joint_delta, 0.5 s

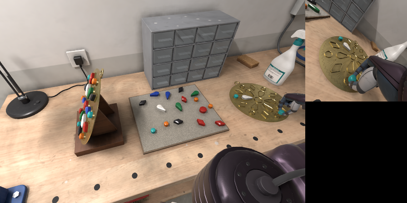R joints 95 124 -114 49 132 -46 -54, 36 -737 921, 0 0 -100, 78 -62 0, 7, tips 13 25 104, 13 51 105, 6 37 53, -9 35 47, -19 35 42. Torso joints 684. Base. Head -43 46. Camera 107 -59 1406, 51 -47 -72, -68 -73 0

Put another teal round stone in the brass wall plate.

R546493465475496503482493t501514496i502487495m500499501r500500500l500500500 B500500500 E501500
